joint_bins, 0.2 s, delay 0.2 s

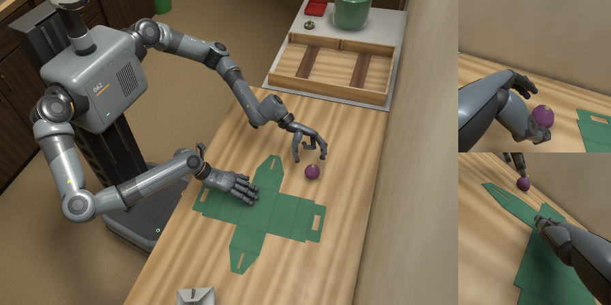R joints 45 43 -59 105 -160 62 -115, 549 -14 740, 16 7 -98, 97 16 17, 25, tips 57 103 74, 33 141 98, 6 149 106, -22 142 100. L joints 35 46 -46 84 14 -33 115, 747 194 822, 46 -62 -64, -81 -59 -1, 71, tips 17 -4 124, 28 -91 125, 6 -91 125, -13 -40 67. Torso joints 566. Base. Camera 1004 -582 1859, -39 50 -78, 85 52 -9

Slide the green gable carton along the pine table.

127 141 142 119 155 114 127 66 128 128 128 128 128 128 128 135 122 128 129 127 132 116 126 112 124 133 127 110 128 127 128 128 129 128 128 130 128 128 128 128 128 128 128 128
